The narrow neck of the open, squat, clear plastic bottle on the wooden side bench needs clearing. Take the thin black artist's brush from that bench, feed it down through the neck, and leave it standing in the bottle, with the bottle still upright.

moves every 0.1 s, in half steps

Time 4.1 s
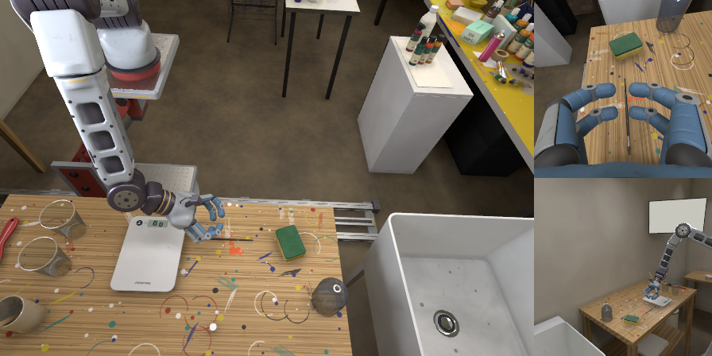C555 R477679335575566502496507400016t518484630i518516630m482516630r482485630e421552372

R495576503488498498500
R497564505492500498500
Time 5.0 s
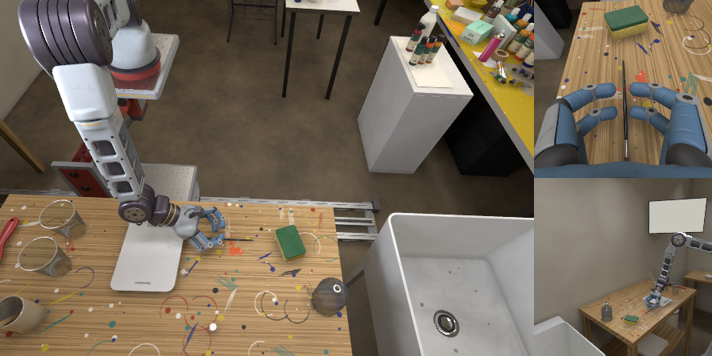C555 R476696336576564498497500400016t518484630i518516631m482516631r482484631e422567367

R500504500
R500510500
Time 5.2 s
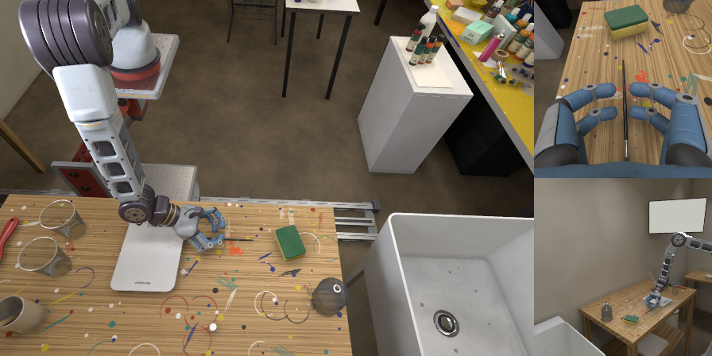C555 R476697336576564498497500400016t518484630i518516631m482516631r482484631e422567367

R502512500
R502512500500498500500
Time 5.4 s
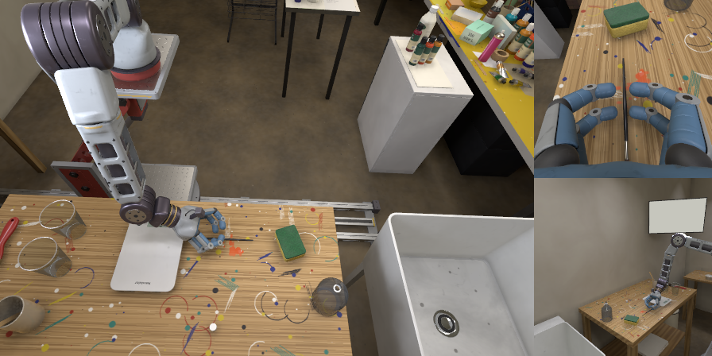C555 R476698336576564498497500400016t518484630i518516631m482516631r482484631e422568366

R500512500
R500510498
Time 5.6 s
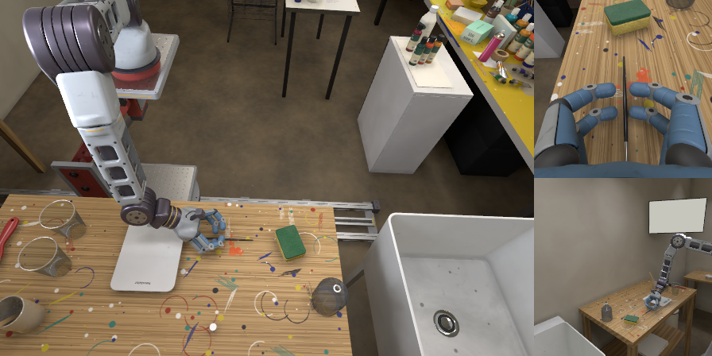C555 R476700336576564498498500400016t518484630i518516631m482516631r482484631e422569366

R500510498
R500512500
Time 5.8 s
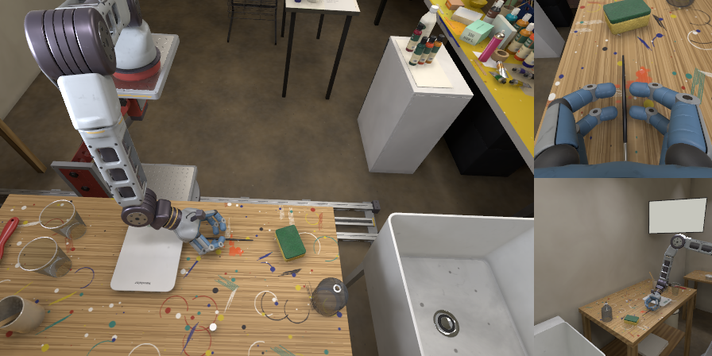C555 R477701336576564498498500400016t518484630i518516631m482516631r482484631e422570366

R500512502
R500512500
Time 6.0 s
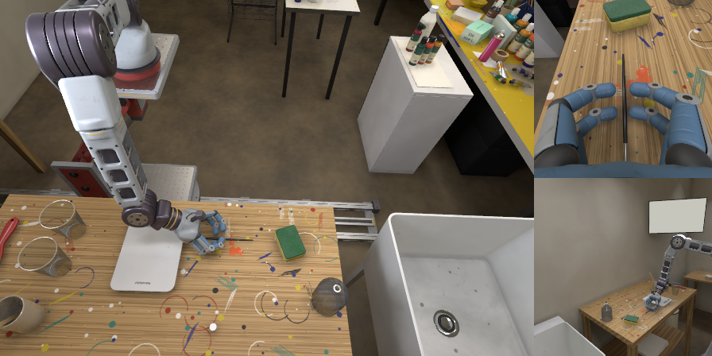C555 R477701336577564498498500400016t518484630i518516631m482516630r482484630e422571365

R500500500
hold
